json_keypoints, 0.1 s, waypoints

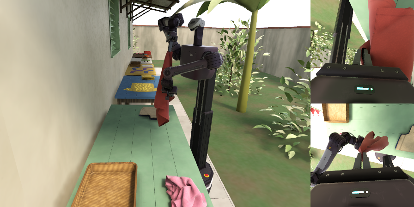R 361 29 1496, 28 24 -93, -29 -90 -33, 4. L 366 91 1163, -59 -49 -64, 65 -76 0, 8. Base. Camera 1248 1240 1625, -51 -79 -35, -85 53 3
{"right": {"points": [326.5, -0.8, 1606.9, 364.2, 39.6, 1499.6, 357.1, 17.5, 1491.6]}, "left": {"points": [435.9, 150.1, 1240.4, 374.8, 80.1, 1163.2, 356.4, 101.7, 1163.3]}, "base": [0.0, 0.0, 0.000]}

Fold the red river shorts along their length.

{"right": {"points": [326.1, -0.9, 1608.0, 363.5, 37.6, 1500.2, 357.8, 19.5, 1493.6]}, "left": {"points": [434.4, 149.9, 1241.7, 374.4, 80.1, 1163.5, 355.6, 102.4, 1163.4]}, "base": [0.1, 0.4, 0.000]}
